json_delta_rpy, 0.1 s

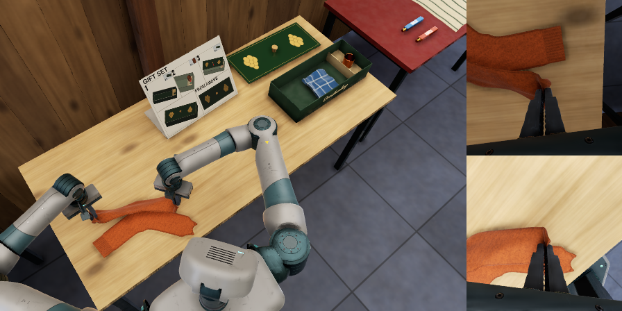R 491 -64 96, 1 0 -100, -71 -70 -1, 3. L 583 238 103, 1 0 -100, -20 98 0, 4. Base. Camera -67 60 1435, 41 -27 -87, -49 -87 4

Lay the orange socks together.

{"right": {"position": {"x": -11.9, "y": 2.8, "z": -10.5}, "rotation": {"roll": 0.1, "pitch": 0.2, "yaw": 0.4}, "grip": 0.00}, "left": {"position": {"x": -14.9, "y": 3.0, "z": -11.6}, "rotation": {"roll": 0.0, "pitch": 0.1, "yaw": 0.4}, "grip": 0.00}}
